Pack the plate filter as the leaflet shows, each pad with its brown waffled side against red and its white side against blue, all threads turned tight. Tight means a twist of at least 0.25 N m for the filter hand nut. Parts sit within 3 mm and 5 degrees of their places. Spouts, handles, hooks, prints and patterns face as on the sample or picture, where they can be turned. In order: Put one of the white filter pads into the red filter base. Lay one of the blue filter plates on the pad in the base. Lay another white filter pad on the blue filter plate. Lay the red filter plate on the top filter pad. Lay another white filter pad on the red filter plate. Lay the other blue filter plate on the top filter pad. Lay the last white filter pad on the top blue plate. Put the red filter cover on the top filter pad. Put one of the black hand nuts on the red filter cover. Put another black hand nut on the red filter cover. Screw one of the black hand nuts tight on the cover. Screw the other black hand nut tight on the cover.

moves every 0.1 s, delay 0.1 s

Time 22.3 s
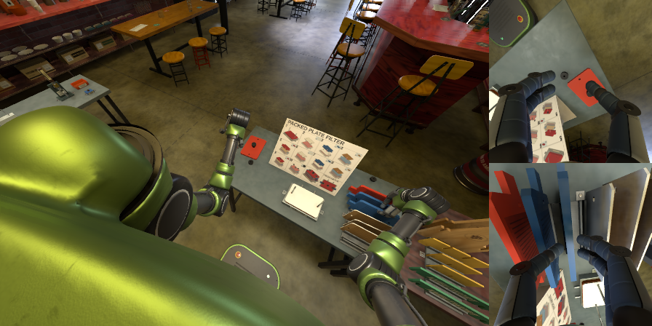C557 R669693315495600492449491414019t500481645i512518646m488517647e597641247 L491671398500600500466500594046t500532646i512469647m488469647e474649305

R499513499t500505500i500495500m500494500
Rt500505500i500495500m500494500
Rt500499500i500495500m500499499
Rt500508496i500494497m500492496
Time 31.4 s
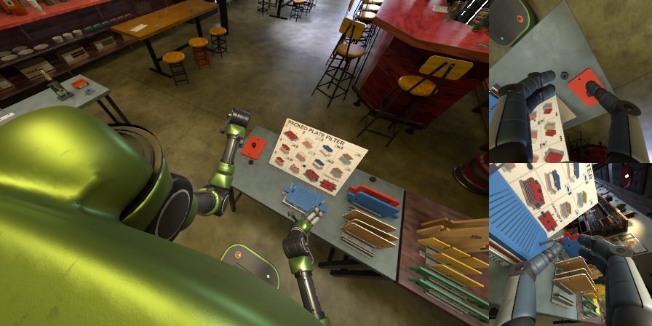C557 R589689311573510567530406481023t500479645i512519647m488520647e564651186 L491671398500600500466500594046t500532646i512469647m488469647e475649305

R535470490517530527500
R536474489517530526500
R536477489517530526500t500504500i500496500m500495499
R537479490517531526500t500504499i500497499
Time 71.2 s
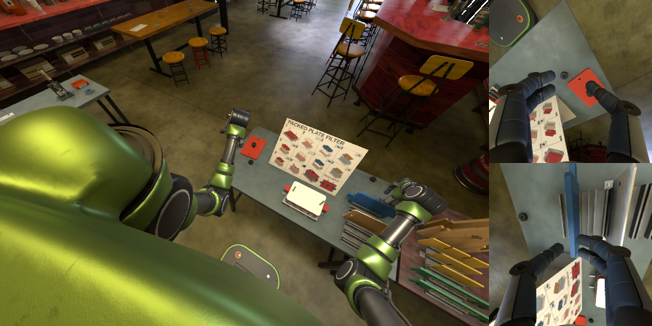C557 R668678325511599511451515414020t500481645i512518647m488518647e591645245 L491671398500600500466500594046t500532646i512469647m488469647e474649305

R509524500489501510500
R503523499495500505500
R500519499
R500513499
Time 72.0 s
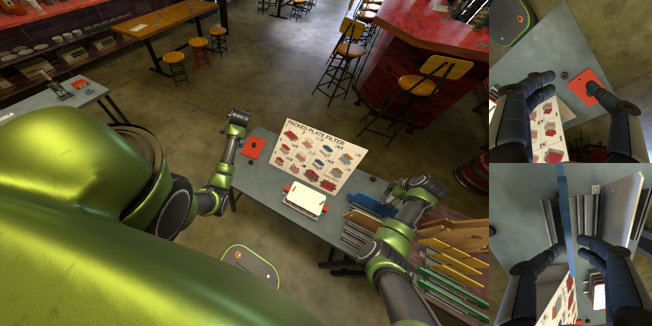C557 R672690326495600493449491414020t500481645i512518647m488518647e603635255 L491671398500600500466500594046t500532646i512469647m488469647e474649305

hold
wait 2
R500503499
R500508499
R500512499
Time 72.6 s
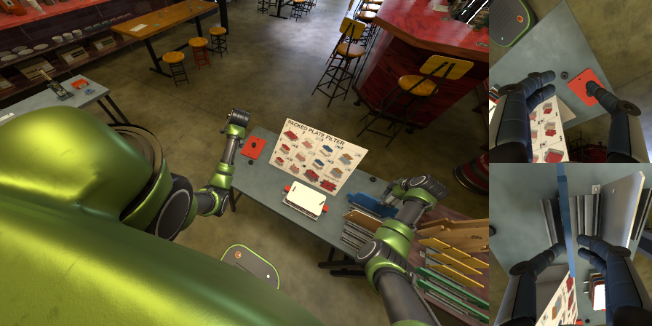C557 R672690326496600493449492414020t500481645i512518647m488518647e603635255 L491671398500600500466500594046t500532646i512469647m488469647e474649305

R499513499t500504500i500495500m500496500
R499515500t500505500i500494500m500495500
R499515499i500494500m500495500
R499511499t500505500i500494500m500495500
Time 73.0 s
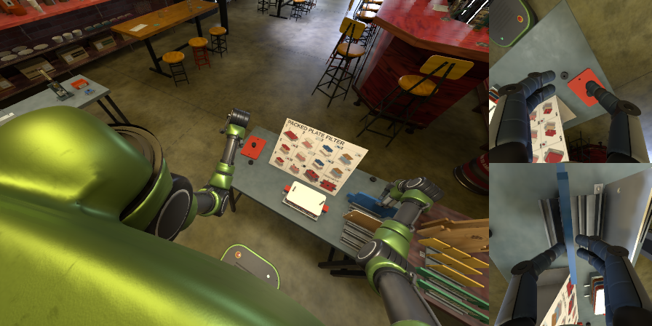C557 R672695326495600493449491414014t500484645i512514647m488516647e603635255 L491671398500600500466500594046t500532646i512469647m488469647e474649304

Rt500505500i500494500m500495500
Rt500499500i500499499m500495500
Rt500506497i500493497m500495498
Rt500519490i500484492m500487493
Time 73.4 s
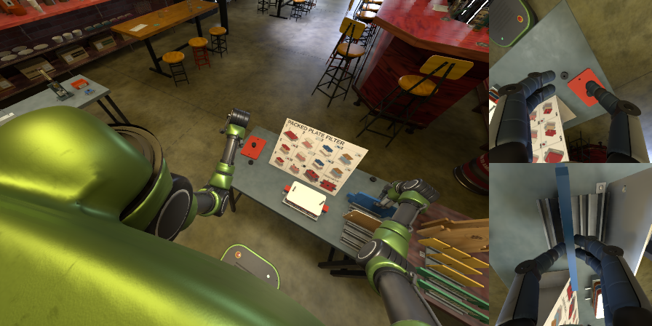C557 R673697326496600493449492414009t500486646i512512648m488512647e603635255 L491671398500600500466500594046t500532646i512469647m488469647e474649305

Rt500529483i500477488m500479489
Rt500530482i500475487m500477488
hold
R499496500m500477488
R499491500
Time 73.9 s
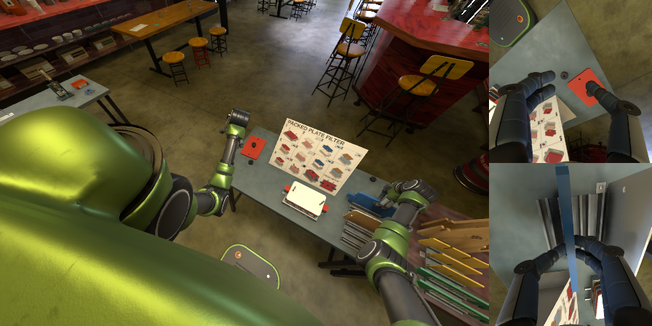C557 R672698326496600493449491414005t500488644i512510647m488510646e603635255 L491671398500600500466500594046t500532646i512469647m488469647e474649304

R499479500
R500466499
R499446499
R498430499
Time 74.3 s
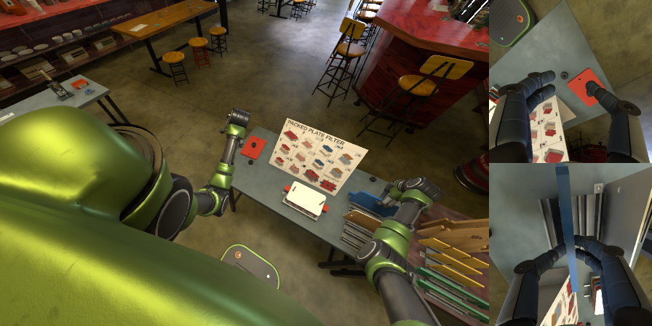C557 R672692326496600493449492414005t500488644i512510647m488510646e602635255 L491671398500600500466500594046t500532646i512469647m488469647e474649304

R490421499
R480424499500499498500
R470442499501493489500
R462460499501487478500
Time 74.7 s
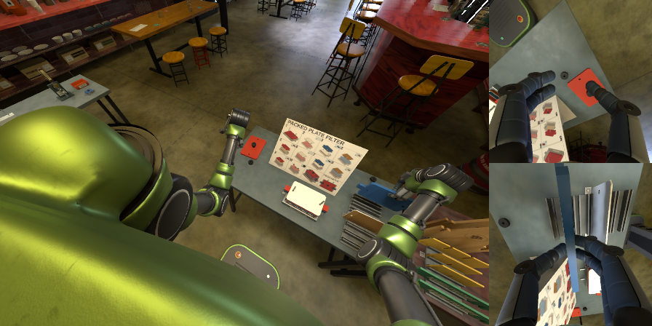C557 R670668326497600493449493414005t500488644i512510647m488511646e602634256 L491671398500600500466500594046t500532646i512469647m488469647e474649304

R457475498500482471500
R453482498498479468500
R452487498495478468500
R452492498492477469500t500528484i500475487
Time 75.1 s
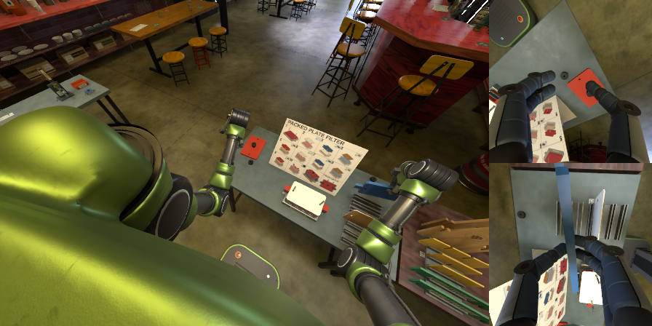C557 R655656325532595497470508405005t500488644i512510647m488511646e583646248 L491671397500600500466500594046t500532646i512469647m488469647e474649304

R452495498489477469500
R453498498487476470500
R453501498486476471500
R454503498485477472500
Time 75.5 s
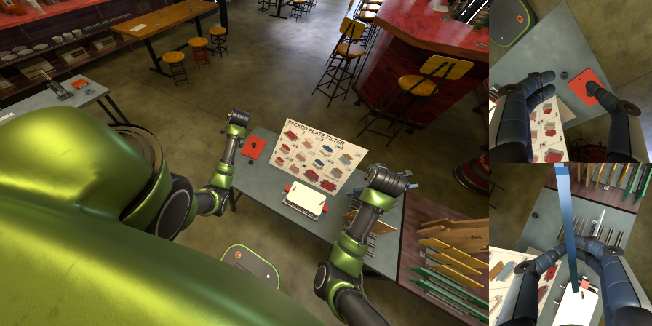C557 R641654325562579500496503400005t500488644i512510647m488511646e572652239 L491671398500600500466500594046t500532646i512469647m488469647e474649305

R455505498484477472500
R457507498483477472500
R459509498482477472500
R460510497482477472500
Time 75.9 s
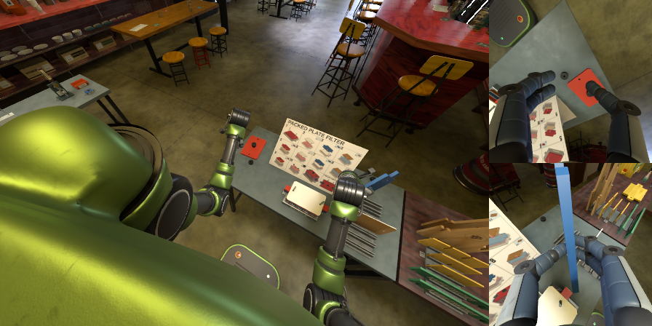C557 R626655325584554509522482404005t500488644i512510647m488511646e563655226 L491671398500600500466500594046t500532646i512469647m488469647e474649305

R461511497482477473500
R462512497482477473500
R463514497482478472500
R464515497482478472500
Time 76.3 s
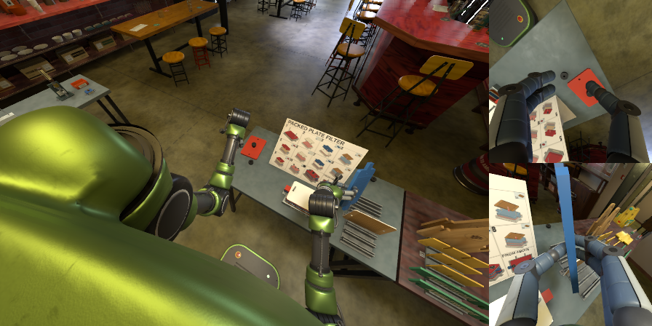C557 R613658324593527525536452420005t500488644i512510647m488511646e559656212 L491671398500600500466500594046t500532646i512469647m488469647e474649305

R465517497482478471500
R466518497482478471500
R467520497483478471500
R468521497483478471500
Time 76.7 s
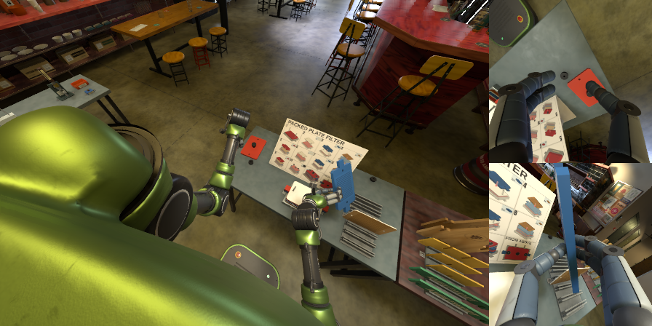C557 R601663324588502547532425442005t500488644i512510647m488511646e560655201 L491671398500600500466500594046t500532646i512469647m488469647e474649305

R469524497483479471500t500527485m500476487
R470527496482479471500
R472532497482480471500
R474536497482481472500
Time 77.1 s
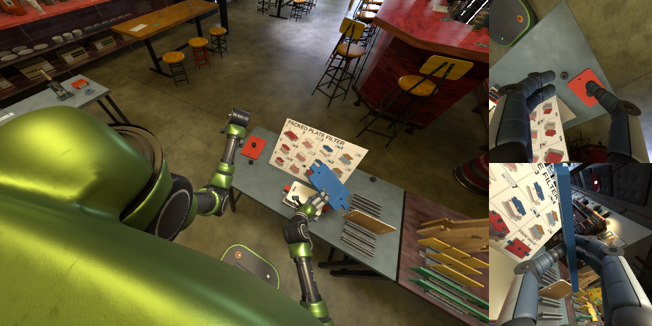C557 R589671324571485569514407466005t500488644i512510647m488510646e562654194 L491671398500600500466500594046t500532646i512469647m488469647e474649305

R480539498487485479500
R487540498492491487500
R494534499496496494500
R497526499
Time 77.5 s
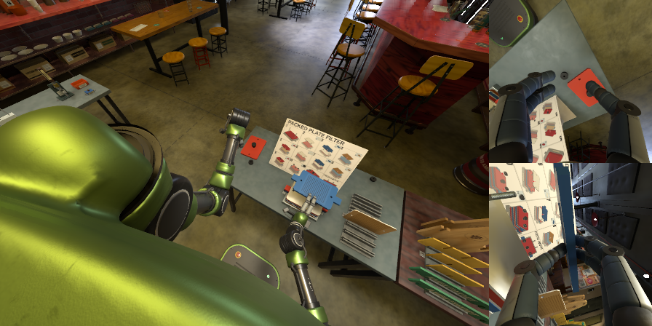C557 R581684323551481584492402482005t500488644i512510647m488510646e563653192 L491671398500600500466500594046t500532646i512469647m488469647e474649305

R499517499
R500511499
R500505499
hold
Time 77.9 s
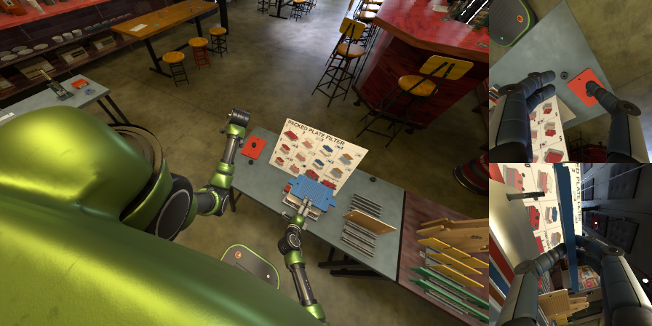C557 R581692323550481584490402484005t500488644i512510647m488510646e563653194 L491671398500600500466500594046t500532646i512469647m488469647e474649305

hold
hold
R499502499
R499504499
R499508498500499501500
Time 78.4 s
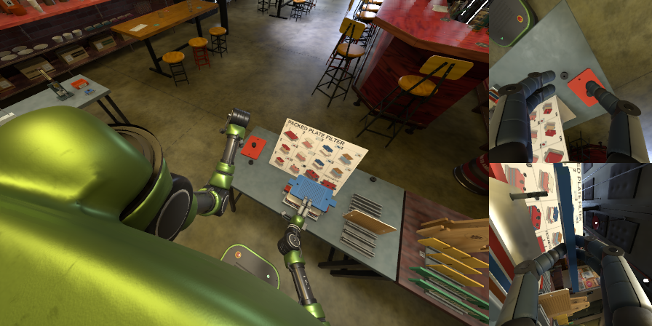C557 R581693323550481584490402484005t500488644i512510647m488510646e563654194 L491671398500600500466500594046t500532646i512469647m488469647e474649305

R499510498
R499511498
R499510499
R500509499
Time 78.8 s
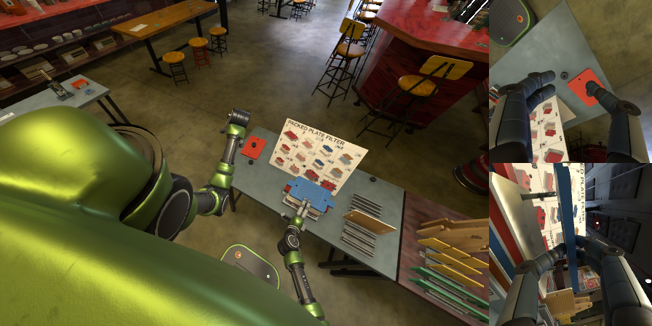C557 R580697323550482585491402484005t500488644i512510647m488510646e563654195 L491671398500600500466500594046t500532646i512469647m488469647e474649305

R500507499i500474486m500476486
hold
hold
hold
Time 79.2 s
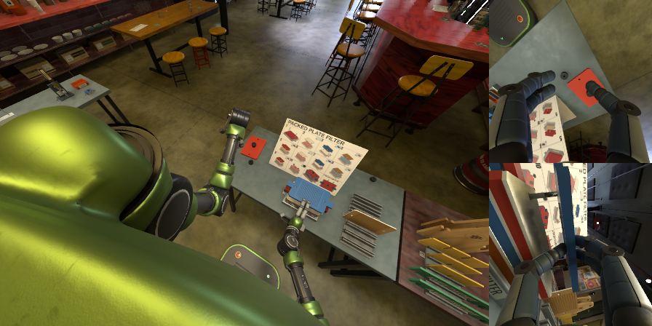C557 R580699323550482585491402484005t500488644i512510647m488510646e562654196 L491671398500600500466500594046t500532646i512469647m488469647e474649305

R500500499497500502500
R500501499494500503500
R500502499490500506500
R500504500488500507500t500521490i500480490m500481490
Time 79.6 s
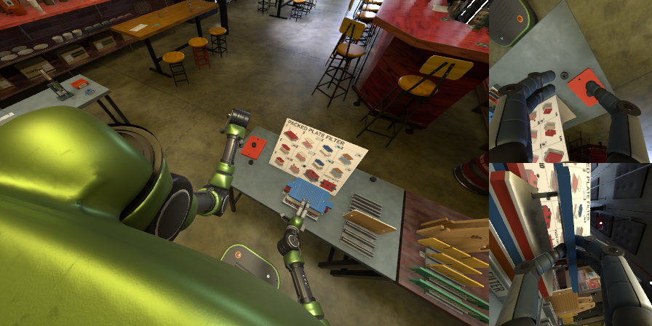C557 R580700323550487586494401488005t500488644i512510647m488510646e562654196 L491671398500600500466500594046t500532646i512469647m488469647e474649305

R500504500489500507500t500507497i500493497m500493497
R499503500492500505500t500499500i500501500m500501500
Rt500498500i500502500m500502500
Rt500498500i500502500m500502500
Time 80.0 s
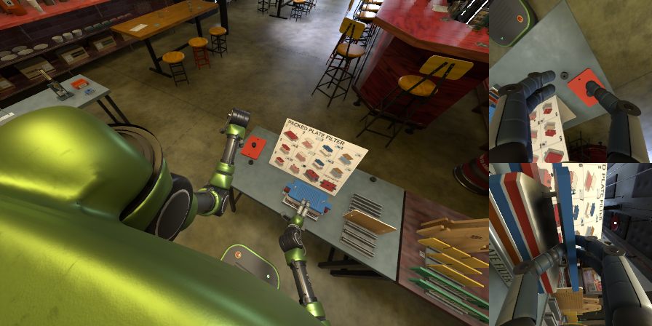C557 R580701324551501586501400501009t500486644i512512647m488512646e562654195 L491671398500600500466500594046t500532646i512469647m488469647e474649305

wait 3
R500500498
R499501497
R498503495
R497504494
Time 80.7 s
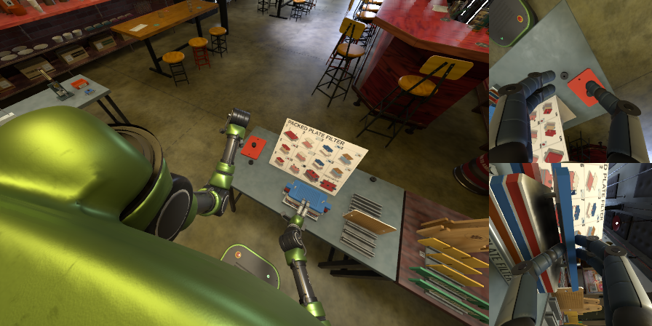C557 R580702323551502586501400501012t500484644i512513647m488513646e562654195 L491671398500600500466500594046t500532646i512469647m488469647e474649305

R496505492t500500499
R495506491t500497500i500505500m500505500
R495507491t500495500i500506500
R494506490t500493501m500505500
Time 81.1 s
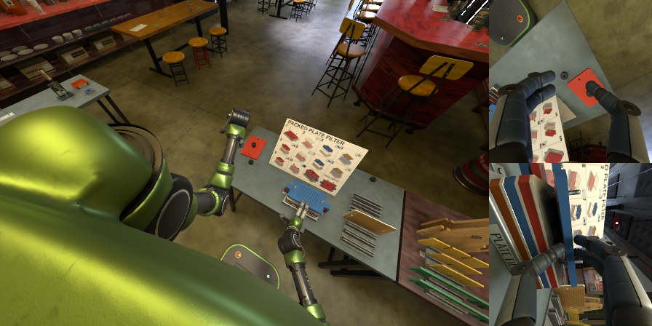C557 R579704321551502586501400501014t500483644i512514647m488514646e563653194 L491671398500600500466500594046t500532646i512469647m488469647e474649305

R492504487t500493501
R492498483500501501500t500492502
R501476484503505506500t500494501
R514455487508510511500t500502501
